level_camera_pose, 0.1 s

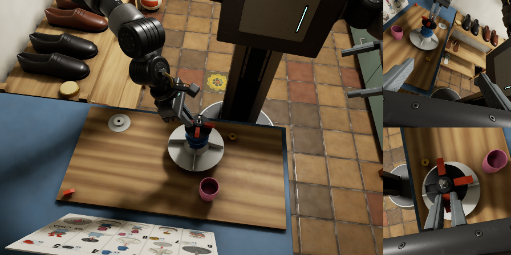R 25 719 495, 48 88 -6, -13 0 -99, 12. L 428 561 546, -86 49 14, 4 -22 97, 110. Base. Camera 1743, 4 84 55, 100 -5 0
R506680374548588494487500401012 L607640386414549514504478597110 B500500500

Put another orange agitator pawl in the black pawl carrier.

R506680374547588494487500401022
